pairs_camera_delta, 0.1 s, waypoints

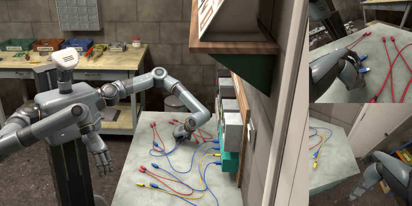R -215 245 1313, 3 89 45, 58 35 -74, 96, tips 17 -13 122, 29 106 123, 6 107 125, -18 107 121. L 160 200 1806, 22 65 72, 95 1 -31, 9, tips 17 -28 107, 26 -64 109, 6 -44 75, -13 -40 67. Base. Camera 1002, -3 -89 -45

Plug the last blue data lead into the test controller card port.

R: position x=-1 y=+0 z=+0 | L: position x=+0 y=+6 z=+3 rotation rx=-0.1 ry=+0.1 rz=+0.0 grip=-1 thumb thumb_x=+0 thumb_y=+0 thumb_z=+1 index index_x=+0 index_y=+0 index_z=+0 middle middle_x=+0 middle_y=+0 middle_z=+0 ring ring_x=+0 ring_y=+0 ring_z=+0 | base forward=+0 left=+0 turn_left=+0.0
